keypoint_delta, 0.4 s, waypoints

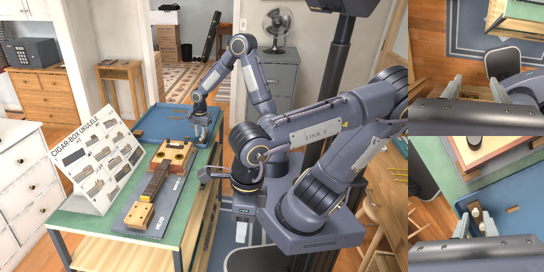R -29 696 1184, 0 100 0, -85 0 52, 28. L 78 491 422, -2 100 1, 16 -1 99, 58. Base. Camera 1606, -1 51 86, 100 2 0

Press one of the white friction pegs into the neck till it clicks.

R500519500 L500500500 B500500500
